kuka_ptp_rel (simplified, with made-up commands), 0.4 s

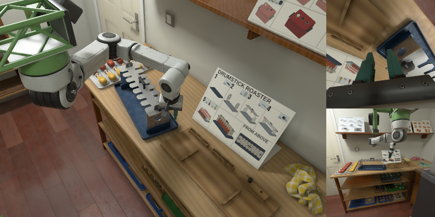R joints -40 83 96 112 -71 -93 -118, 738 -85 1092, 14 14 -98, -70 72 0, 29. Torso joints 593. Base. Camera 191 -699 1905, 46 56 -68, 77 -63 0

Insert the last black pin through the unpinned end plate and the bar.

PTP_REL {A1 5.12, A2 1.72, A3 1.21, A4 -0.95, A5 -0.80, A6 7.39, A7 30.20}
GRIP(34.4)
